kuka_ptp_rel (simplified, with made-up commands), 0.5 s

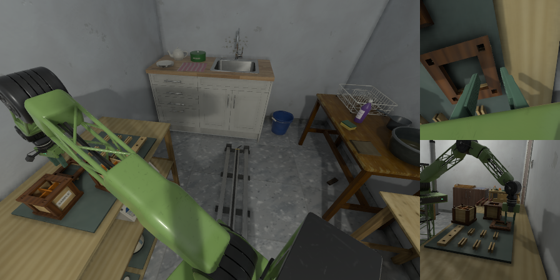R joints -11 57 73 0 49 -109, 1025 194 48, 0 0 -100, 86 51 0, 42. Torso joints 636. Base. Camera -4 131 767, 51 -57 -64, -74 -67 0

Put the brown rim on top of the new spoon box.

PTP_REL {A1 -0.01, A2 0.98, A3 0.20, A4 0.00, A5 -1.19, A6 0.00}
